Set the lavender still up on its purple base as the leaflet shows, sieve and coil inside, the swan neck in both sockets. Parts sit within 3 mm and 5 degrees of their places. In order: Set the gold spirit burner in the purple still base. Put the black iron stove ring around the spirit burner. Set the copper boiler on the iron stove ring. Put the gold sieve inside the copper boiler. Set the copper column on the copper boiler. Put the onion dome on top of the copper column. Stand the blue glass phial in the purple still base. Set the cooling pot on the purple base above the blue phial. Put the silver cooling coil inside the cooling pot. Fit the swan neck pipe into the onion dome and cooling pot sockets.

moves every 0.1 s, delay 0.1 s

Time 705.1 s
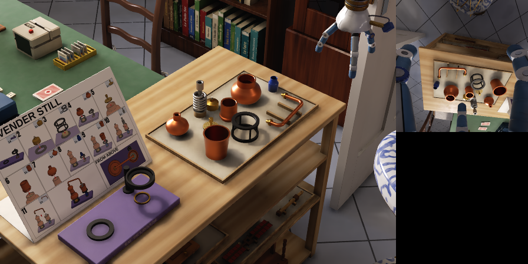C539 R599725609500600500412500452142t500418647i571541647m429541647e657637558

hold
B501503500
B503509500
B505518500
B507527500
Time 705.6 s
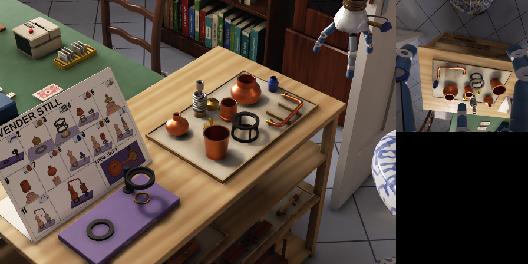C539 R598725609500600500412500452142t500418647i571541647m429541647e656637557

B510536500
B512543501
B513549501
B515554500
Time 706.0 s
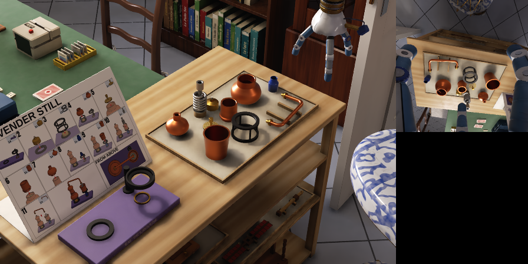C539 R580725604500600500412500452142t500418647i571541647m429541647e641637554

B516557500
B516559500
B516559500
B516558501
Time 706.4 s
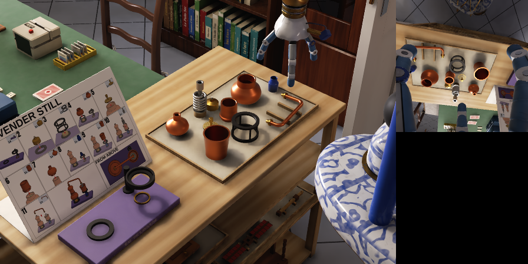C539 R555725599500600500412500452142t500418647i571541647m429541647e617637548

B515555501
B514550500
B512544500
B510537500
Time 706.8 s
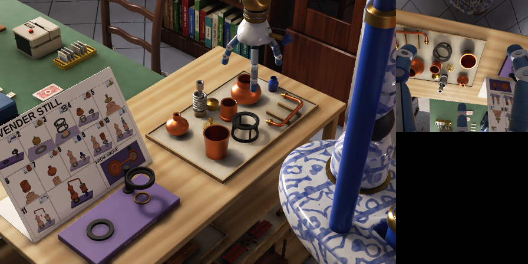C539 R532725593500600500412501452142t500418647i571541647m429541647e593637543

B508529500
B506519500
B503510500
hold
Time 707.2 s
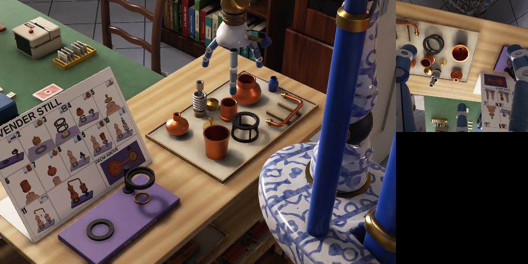C539 R521725591501600500412501452142t500418647i571541647m429541647e580637540

hold
hold
hold
hold
R499505510t500503500i497499500m503499500
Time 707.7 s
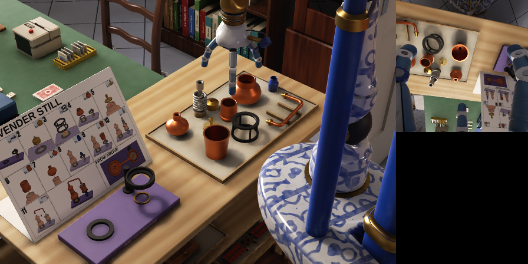C539 R521725591500600500412500452142t500418647i571541647m429541647e579637540

R497511521499499501500t500509500i493496500m507496500
R494518533499498502500t500512500i490494500m510494500
R493523541499498502500t500510500i491494500m509494500
R492526546499498502500t500507500i491495500m509495500
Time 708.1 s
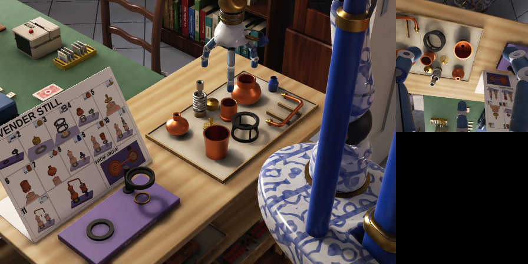C539 R520729598499600499413499451131t500427647i564537647m436537647e573638544

R492527548499498502500t500506500i491495500m509495500
R492527549499498502500t500505500i491495500m509495500
R492527549499498503500t500506500i491495500m509495500
R492528548499498503500t500507500i491495500m509495500
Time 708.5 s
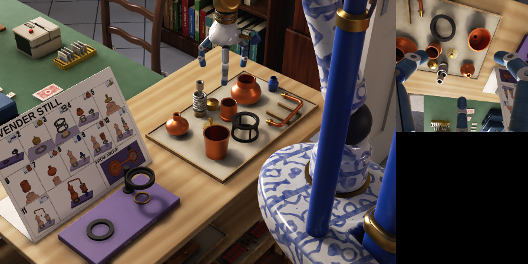C539 R516740618497600496414495448108t500436647i553530647m447530647e559645559

R493529547499497503500t500508500i491494500m509494500
R493532545t500508500i490494500m510494500
R493535543500498503500t500508500i490494500m510494500
R493539539500498503500t500508500i496498500m504498500
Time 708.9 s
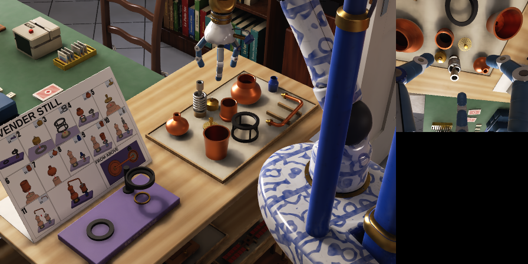C539 R513753638495600492416491446085t500445647i542524647m458524647e550657577

R494543534500499502500t500508500i495498500m505498500
R495546527500499502500t500510500i497498500m503498500e489537528
R496547519t500503499i494496498m506496498
R498539510t500513497i481489494m519489494
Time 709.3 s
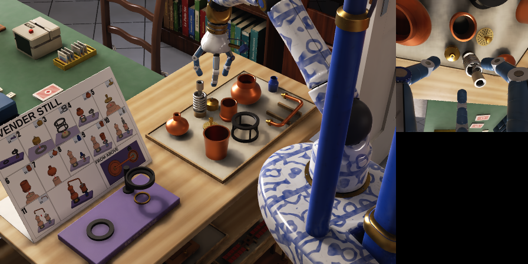C539 R510771653492599490418488444069t500455647i535521647m465521647e545673592

R500528504t500504500i499500500m501500500
R500514501t500510499i493496499m507496499
Rt500497501i509505502m491505502
R499500499500500500500
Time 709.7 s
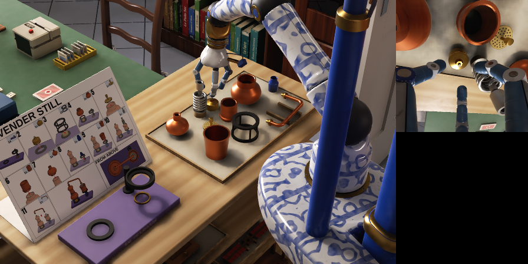C539 R510783655492599491418488444049t500463646i526515645m473515645e543681596

hold
R500500500
R501502500t500502501i500500501m500500501
R501512500t500504499i495497499m505497499
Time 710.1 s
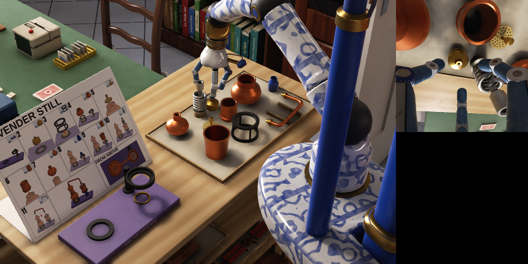C539 R510784655492599491418488444061t500461646i533519646m467519646e543681596

R501523500t500502500i499499500m501499500
R501526500
R501523499i502501501
R501515500
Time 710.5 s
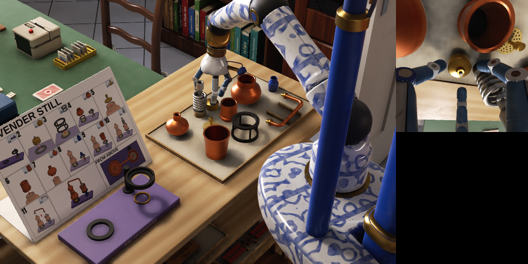C539 R510792655492599490418488444056t500463646i531518646m469518646e543685598

R500508500
hold
hold
hold
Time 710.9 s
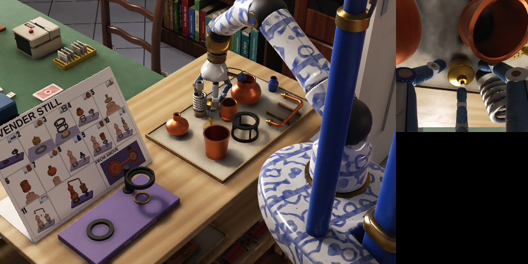C539 R510796655492599491418488444058t500463647i532518647m468518646e542688600

Rt500505500i495497500m504498500
Rt500511500i490495500m509495500
Rt500512500i489494500m510495500
Rt500502500i497498499m502499500
Rt500506497i491495496m508495497
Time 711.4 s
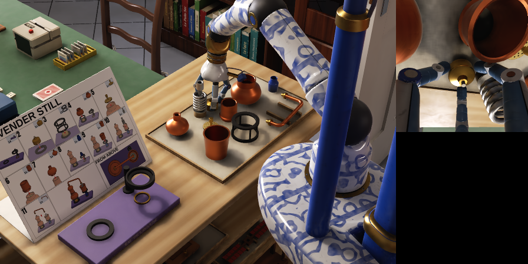C539 R510796655492599491418488444045t500470647i526515647m473515646e542688600

Rt500511495i485492493m514492494
Rt500514495i483491493m517490493
Rt500514495i482490492m518490492
Ri483490492
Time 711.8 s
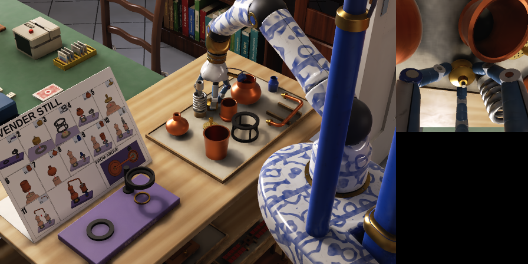C539 R510796655492599491418488444038t500473646i523514646m476513646e542688600

hold
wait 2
R500494500
R500483500
R500468500
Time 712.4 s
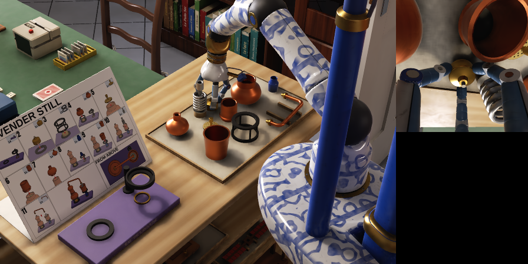C539 R510796655492599491418488444038t500474646i523513646m476513646e542687599

R501455500
R501448500e504475486
R500445500
R497446495
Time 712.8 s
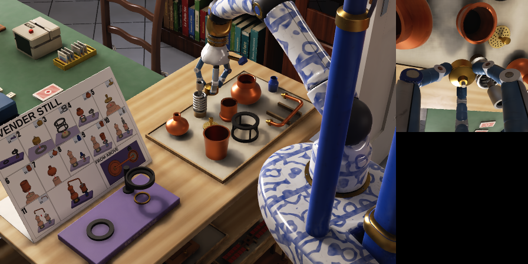C539 R510778655492599491418488444038t500474646i523513646m476513646e544678595

R494450488499501500500
R488462477499502500500
R480478463500503500500
R474490454500504500500
